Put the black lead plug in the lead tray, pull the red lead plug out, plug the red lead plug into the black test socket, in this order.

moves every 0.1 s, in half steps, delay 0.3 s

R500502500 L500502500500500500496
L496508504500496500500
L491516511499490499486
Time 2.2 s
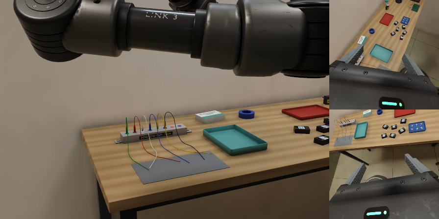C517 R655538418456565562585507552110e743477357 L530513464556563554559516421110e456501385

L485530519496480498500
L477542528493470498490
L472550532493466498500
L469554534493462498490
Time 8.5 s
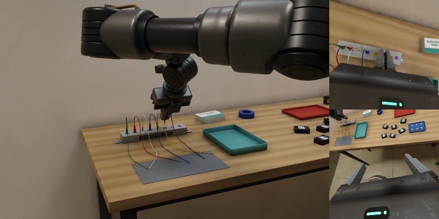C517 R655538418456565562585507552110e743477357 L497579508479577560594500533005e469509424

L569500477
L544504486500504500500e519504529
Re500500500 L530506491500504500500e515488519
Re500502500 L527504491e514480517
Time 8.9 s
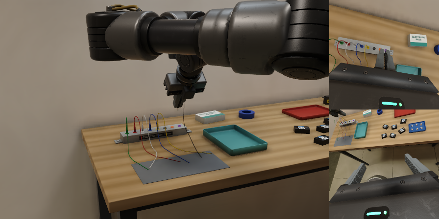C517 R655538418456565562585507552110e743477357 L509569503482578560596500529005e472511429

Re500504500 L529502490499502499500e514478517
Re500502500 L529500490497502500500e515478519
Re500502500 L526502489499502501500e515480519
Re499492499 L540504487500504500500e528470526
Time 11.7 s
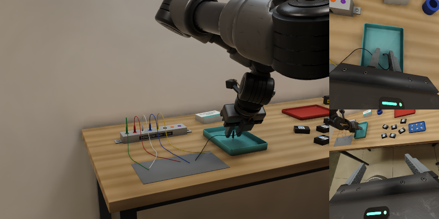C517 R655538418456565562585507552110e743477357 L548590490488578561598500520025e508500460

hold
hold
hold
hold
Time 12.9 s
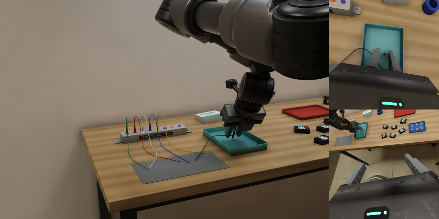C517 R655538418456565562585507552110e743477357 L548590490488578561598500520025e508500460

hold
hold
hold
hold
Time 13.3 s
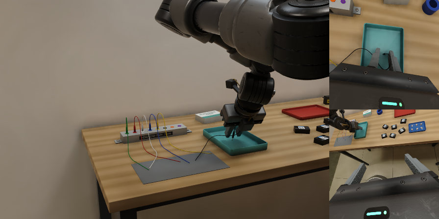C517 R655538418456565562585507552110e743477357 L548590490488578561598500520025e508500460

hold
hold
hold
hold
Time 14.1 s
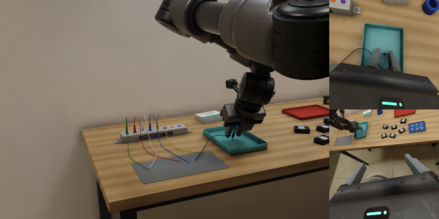C517 R655538418456565562585507552110e743477357 L548590490488578561598500520025e508500460

hold
hold
hold
hold
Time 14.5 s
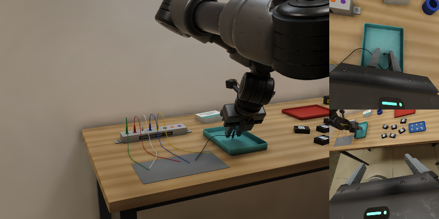C517 R655538418456565562585507552110e743477357 L548590490488578561598500520025e508500460

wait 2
L500484494
L502462487
L505436482e513444496
L502418476e517412489
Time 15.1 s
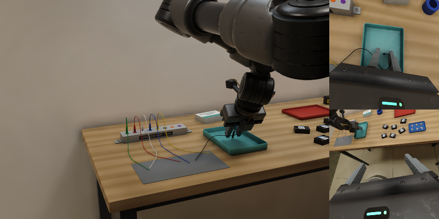C517 R655538418456565562585507552110e743477357 L548590490488578561598500520025e508500460

L480412475499498501500e492404469
L453420479499496501497e445430447
L420448491500494500500e395488429
L400478501500492500496e371538418
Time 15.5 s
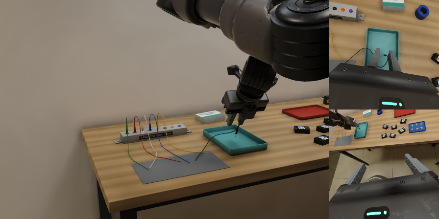C517 R655538418456565562585507552110e743477357 L548577486488578561598500519025e510488459

L421500506e404546436
hold
L496502501
hold
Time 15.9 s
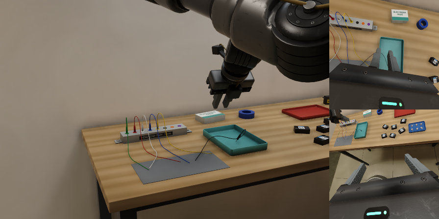C517 R655538418456565562585507552110e743477357 L534565484486578561597500523021e490484445

hold
hold
L499504501
L501502501
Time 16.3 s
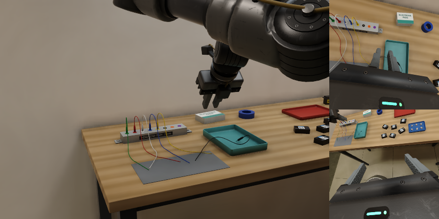C517 R656538418456565562585507552110e743477357 L530565484485578560597500524021e485487441

hold
hold
L499502499
hold
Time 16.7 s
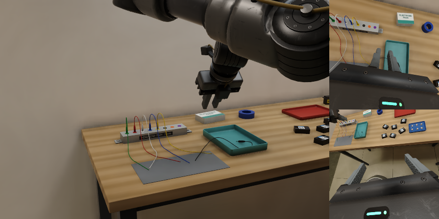C517 R655538418456565562585507552110e743477357 L529565484485578560597500524021e485487441

hold
hold
hold
hold
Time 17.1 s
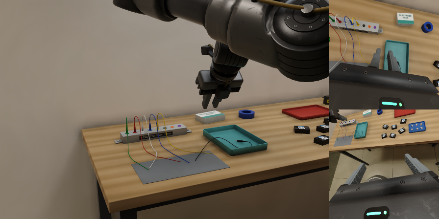C517 R655538418456565562585507552110e743477357 L529565484485578560597500524021e485487441

hold
hold
hold
hold
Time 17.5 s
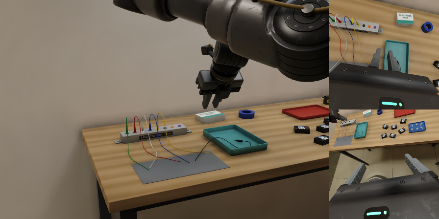C517 R655538418456565562585507552110e743477357 L529565484485578560597500524021e485487441

hold
hold
hold
hold
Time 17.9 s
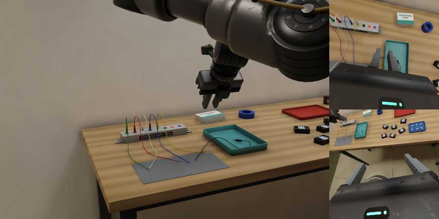C517 R655538418456565562585507552110e743477357 L529565484485578560597500524021e485487441

hold
hold
hold
hold
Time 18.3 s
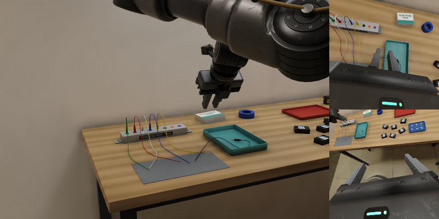C517 R655538418456565562585507552110e743477357 L529565484485578560597500524021e485487441

hold
hold
hold
hold
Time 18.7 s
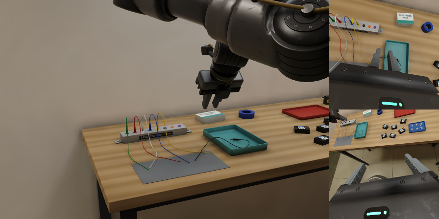C517 R655538418456565562585507552110e743477357 L529565484485578560597500524021e485487441

hold
hold
hold
hold
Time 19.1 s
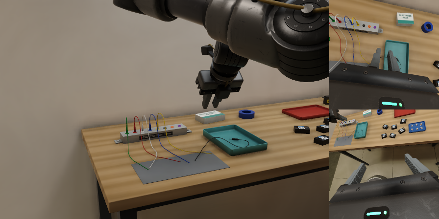C517 R655538418456565562585507552110e743477357 L529565484485578560597500524021e485487441

hold
hold
hold
hold
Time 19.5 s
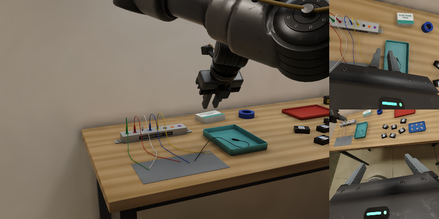C517 R655538418456565562585507552110e743477357 L529565484485578560597500524021e485487441

hold
hold
hold
L492502515503498500497
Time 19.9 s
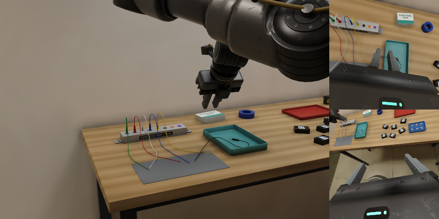C517 R655538418456565562585507552110e743477357 L529565484485578560597500524021e485487441

L483502535
L473502561503498500500
L461502578506496500500e469550479
L444504578507494502500e461566471
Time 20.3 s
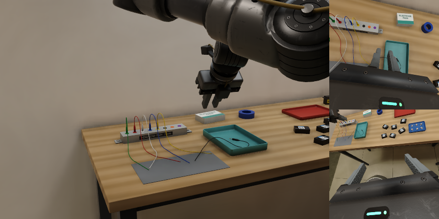C517 R655538418456565562585507552110e743477357 L529565485485578561597500524021e485488441

L426506564507494502500e453578459
L409508528
L398510491503496500500
L399510466500496500500e443568408
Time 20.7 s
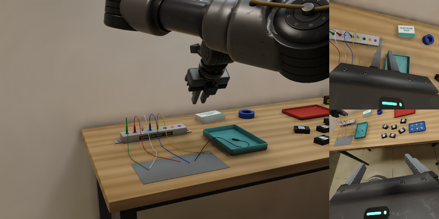C517 R655538418456565562585507552110e743477357 L521565500482576562596500527018e478498437

L404512453499496499500e452552402
L411514452499496499500e458532403
L418512457497496500500e464516413
L432508465e474502428
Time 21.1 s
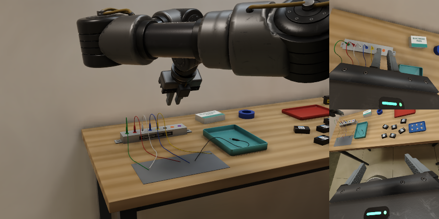C517 R655538418456565562585507552110e743477357 L501567501480576563595500530018e467514421

L446508472e483498442
L462508481500498500500
L476504489
L489504494
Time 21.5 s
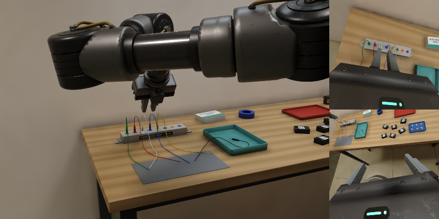C517 R655538418456565562585507552110e743477357 L483569491480577561595500532018e459518402

hold
hold
hold
L494508514
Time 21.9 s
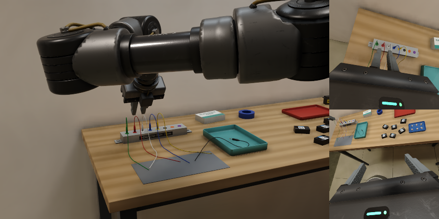C517 R655538418456565562585507552110e743477357 L477570488479577561594500533018e458518396

L488516531
L486528541497500500500
L487536542
L489540535
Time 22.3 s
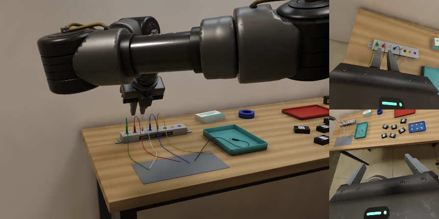C517 R655538418456565562585507552110e743477357 L476570490479577561594500533018e458518396

L491542522
L493544513
L497546508
L500538506
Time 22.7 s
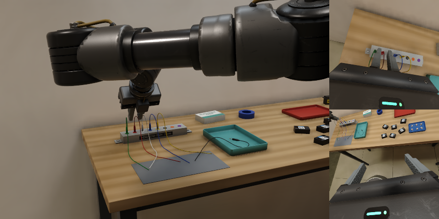C517 R655538418456565562585507552110e743477357 L474578498479578559594500533018e459517402

L500526503
L500514500
hold
hold
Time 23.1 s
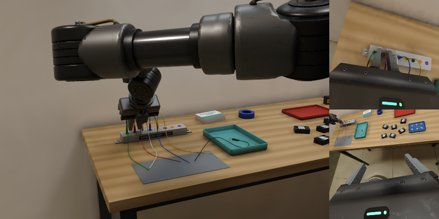C517 R655538418456565562585507552110e743477357 L473586500479578559594500533018e460517404

L500500500500500500483
hold
L500502500
Le500508497
hold
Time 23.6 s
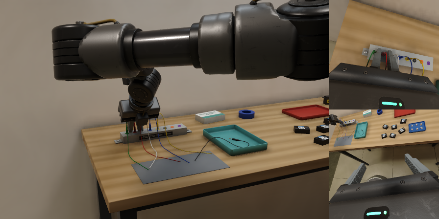C517 R655538418456565562585507552110e743477357 L473587500479577560594500533018e460517404

hold
hold
hold
L500492500
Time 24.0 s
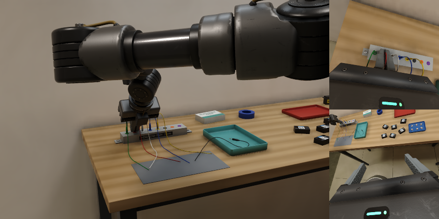C517 R655538418456565562585507552110e743477357 L473587500479577560594500533005e460518404

L500478500
L501462499
L503448500
L513438505
L528432512
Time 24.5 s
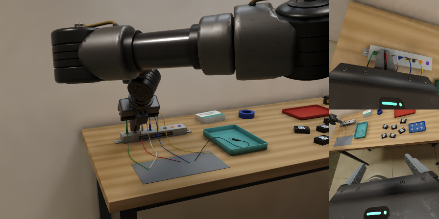C517 R655538418456565562585507552110e743477357 L473585500479578559594500533005e460517404

L556452521
L580478529
L584500531
L576516528
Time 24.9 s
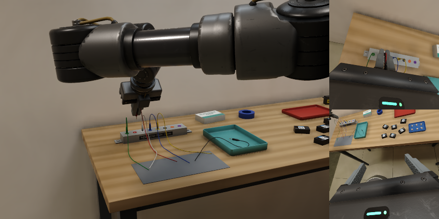C517 R655538418456565562585507552110e743477357 L476572501479577560594500533005e460516405

L553534519
L532546511
L514552503
L504550502
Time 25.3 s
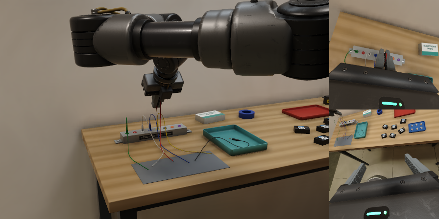C517 R655538418456565562585507552110e743477357 L492570507479577560594500533005e466511420

L500540500
L500528500
L501514499
hold
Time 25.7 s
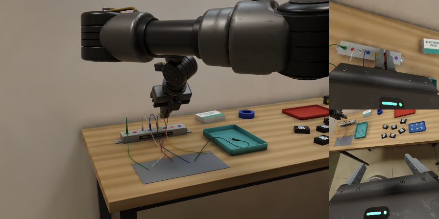C517 R655538418456565562585507552110e743477357 L496580508479578559594500533005e468511424

hold
hold
hold
hold
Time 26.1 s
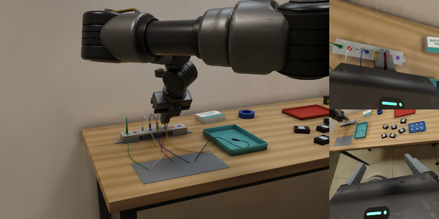C517 R655538418456565562585507552110e743477357 L497584508479577560594500533005e469511424

L499504501
L499506501
L500510500
L500512500
L500512500
L500514500
L500514500
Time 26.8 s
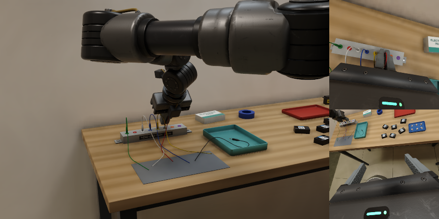C517 R655538418456565562585507552110e743477357 L496584508479577560594500533005e469511424

L500516500
L499518499
hold
hold
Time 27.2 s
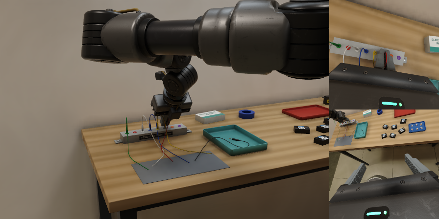C517 R655538418456565562585507552110e743477357 L497586508479577560594500533005e469512425

hold
L500506500
L500504500497500500513
hold
hold
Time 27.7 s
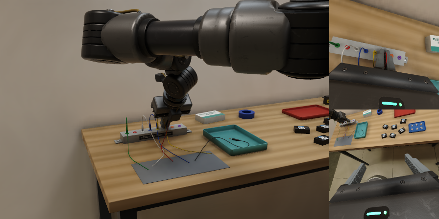C517 R655538418456565562585507552110e743477357 L497587508479577560594500533005e469512425

hold
L500498500
L500484497
L502466493
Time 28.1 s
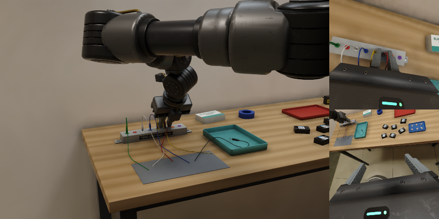C517 R655538418456565562585507552110e743477357 L497587508479578559594500533018e469512425

L503448489
L505436485500500500508
L508432476
L511436473500500500526
